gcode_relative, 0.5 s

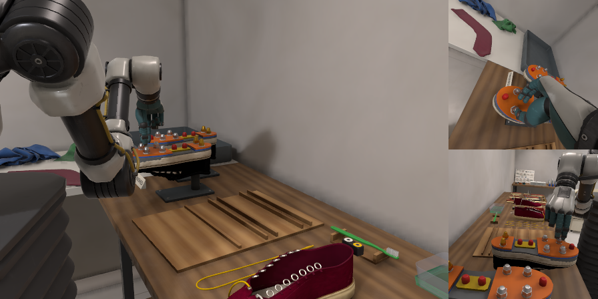R 575 -232 194, -1 1 -100, 100 9 -1, 21, tips 16 29 124, 23 65 125, 6 65 125, -10 40 66, -21 39 59. Base. Camera -496 -360 418, 97 -9 -24, -10 -100 -1

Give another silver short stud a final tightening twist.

G91 G1 X-5.4 Y-1.3 Z-9.3 A-0.7 B-0.5 C18.8 S21.4
